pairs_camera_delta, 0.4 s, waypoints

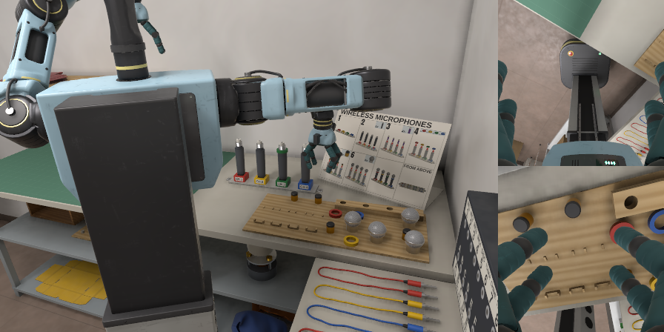R 244 -3 1214, 6 91 41, 82 19 -55, 51, tips 18 -34 131, 19 34 131, -19 33 131, -19 -34 131. L -335 -355 1109, 6 91 40, 99 -11 11, 112, tips 19 66 131, 19 -66 131, -19 -66 131, -19 66 131. Base. Camera 1441, -6 -91 -40

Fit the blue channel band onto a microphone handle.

R: position x=+98 y=+133 z=-63 rotation rx=+0.0 ry=-3.9 rz=-2.1 grip=-1 thumb thumb_x=+0 thumb_y=+1 thumb_z=+0 index index_x=+0 index_y=-1 index_z=+0 middle middle_x=+0 middle_y=+0 middle_z=+1 ring ring_x=+0 ring_y=+1 ring_z=+0 | L: position x=+0 y=+0 z=+0 rotation rx=+0.1 ry=+0.0 rz=+0.0
